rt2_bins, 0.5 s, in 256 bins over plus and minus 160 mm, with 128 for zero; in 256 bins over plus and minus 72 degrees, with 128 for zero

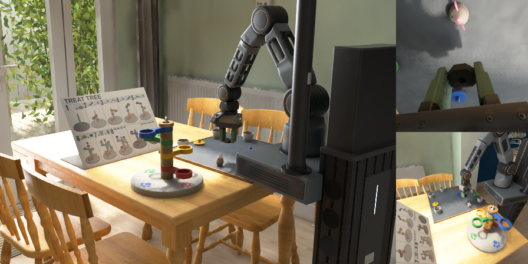R 432 19 109, 0 0 -100, 89 47 0, 35. Base. Camera -903 1136 592, 78 -57 -25, -59 -81 0

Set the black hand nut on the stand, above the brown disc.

0 122 170 156 128 128 220 187 128 128 128
